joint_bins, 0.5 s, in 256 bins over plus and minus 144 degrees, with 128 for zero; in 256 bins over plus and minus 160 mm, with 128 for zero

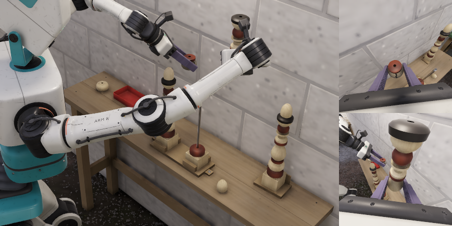R joints 109 31 -76 32 -52 92 -58, 644 -199 473, 24 76 -60, 95 -30 0, 48. L joints 114 23 -98 96 -112 72 74, 617 48 346, 72 -7 -69, -9 -100 0, 52. Torso joints 298. Base. Camera -67 -1340 1256, 33 74 -59, 92 -39 2

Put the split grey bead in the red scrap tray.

128 128 128 128 128 128 128 75 124 142 124 139 120 127 134 81 129 128 128 128
